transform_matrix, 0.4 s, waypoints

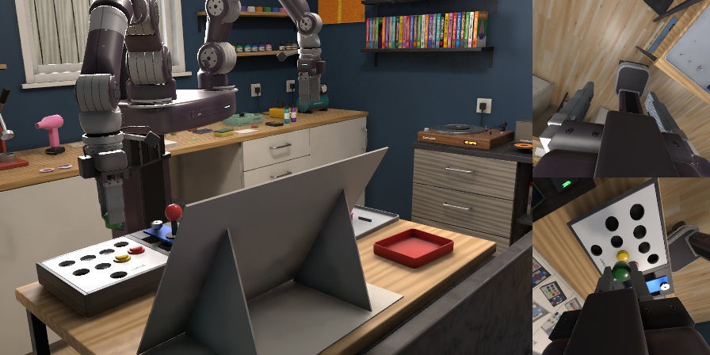R 259 -625 961, 1 1 -100, -83 56 0, 32. L 379 189 1087, 0 0 -100, 0 -100 0, 94. Base. Camera 886 -1358 1263, -38 89 -25, 92 39 -3
right matrix: -0.557 -0.830 0.008 0.259 -0.830 0.557 0.011 -0.625 -0.014 0.000 -1.000 0.961; gripper: 0.032
left matrix: 1.000 0.000 -0.001 0.379 0.000 -1.000 0.001 0.189 -0.001 -0.001 -1.000 1.087; gripper: 0.094
base: 0.000 0.000 0.000

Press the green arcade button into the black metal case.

right matrix: -0.561 -0.828 0.004 0.247 -0.828 0.561 -0.003 -0.652 0.000 -0.005 -1.000 0.904; gripper: 0.000
left matrix: 1.000 0.000 0.000 0.380 0.000 -1.000 0.002 0.189 0.000 -0.002 -1.000 1.087
base: 0.000 -0.001 0.000
